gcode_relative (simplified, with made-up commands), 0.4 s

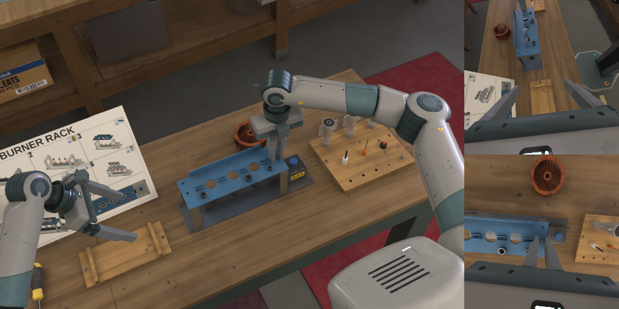R 677 -147 135, 0 0 -100, -6 -100 0, 15. L 633 297 196, 0 -56 -83, -100 0 0, 120. Base. Camera -32 235 1162, 58 -21 -78, -41 -91 -6

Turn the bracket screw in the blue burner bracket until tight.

T1 G91 G1 X-0.3 Y0.3 Z0.0 A-0.1 B0.1 C47.9 S15.1
